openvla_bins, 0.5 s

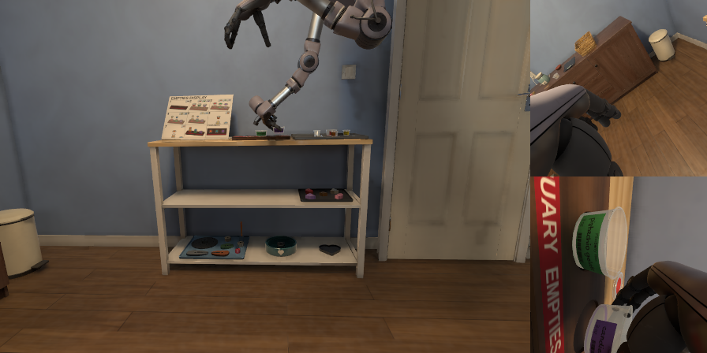R 72 -269 1590, 77 52 36, -31 -18 93, 58, tips 15 7 124, 23 79 125, 5 81 125, -11 41 61, -27 38 55. L -50 -408 859, 2 98 20, 100 -1 -3, 96, tips 15 12 123, 26 -105 124, 5 -106 125, -16 -106 122, -40 -102 103. Base. Camera 913, -2 -98 -20

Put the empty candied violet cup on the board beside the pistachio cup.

129 139 133 128 129 125 115 128 128 128 128 128 128 128 128 128 128 128 128 128 128 128 128 128 128 128 128 128 255 128 128 128 128 128 128 128 128 128 128 128 128 128 128 128 128 128 128
